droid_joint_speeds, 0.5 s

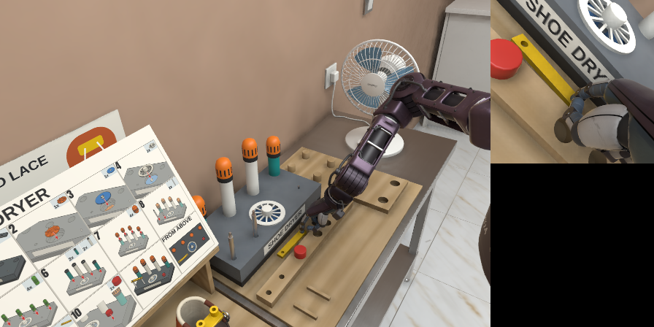R joints 75 61 -116 117 32 -58 95, 414 -238 35, -17 5 -98, 95 -25 -18, 0, tips 28 65 79, 25 92 102, 4 34 54, -9 32 50, -19 32 46. Torso joints 715. Base. Camera 322 514 794, 30 -77 -57, -95 -31 -8

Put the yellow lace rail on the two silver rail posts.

[0.00, 0.08, -0.01, 0.00, -0.01, 0.05, -0.05, 1.00, 0.000, 0.000, 0.000, 0.000, 0.000, 0.000, 0.000, 0.000, 0.000, 0.000, 0.000, 0.000, 0.000, 0.000, 0.000, 0.000, 0.000, 0.000, 0.000]
